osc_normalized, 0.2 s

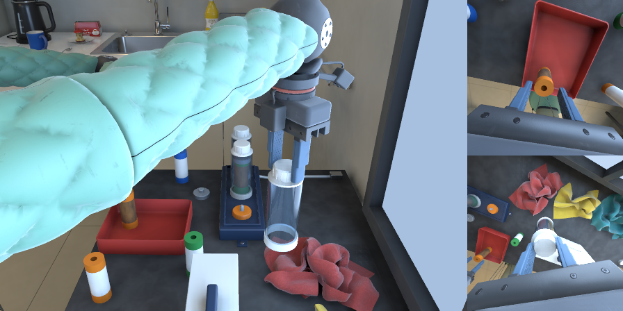R 875 -159 1104, 0 0 -100, 52 -85 0, 41. L 559 125 895, 0 0 -100, -9 -100 0, 52. Camera 743 -679 1416, 8 87 -48, 100 -9 0

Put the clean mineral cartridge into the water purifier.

[-0.002, 0.001, 0.002, 0.000, 0.000, 0.000, 0.44, -0.012, -0.114, 0.084, 0.000, 0.000, 0.000, 0.06]
